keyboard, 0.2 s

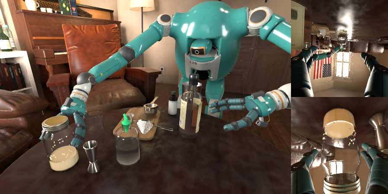R -286 304 424, -20 64 -74, 97 0 -26, 112, tips 0 -66 145, 12 64 146, -12 64 147. L 239 234 437, -93 37 7, -8 0 -100, 112, tips 0 65 145, 12 -64 147, -12 -64 147. Camera 402, 0 35 94, 100 1 0

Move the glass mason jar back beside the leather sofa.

R> d6 r19 w19 x1
